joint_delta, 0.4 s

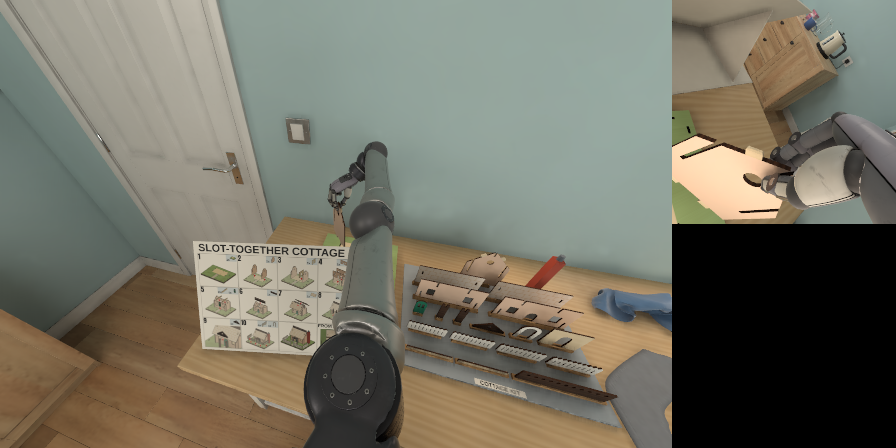R joints 77 89 147 13 -90 -107 -98, 225 -669 220, 9 3 -100, 88 47 10, 0, tips 11 32 105, 19 44 105, 5 45 106, -9 36 47. Torso joints 771. Base. Head -75 40. Camera 72 -85 653, 20 -74 -64, -96 -27 0

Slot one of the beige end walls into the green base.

R498500502499502500499500t503512496i499494498m500492496r500500500 T544 B500500500 E501500
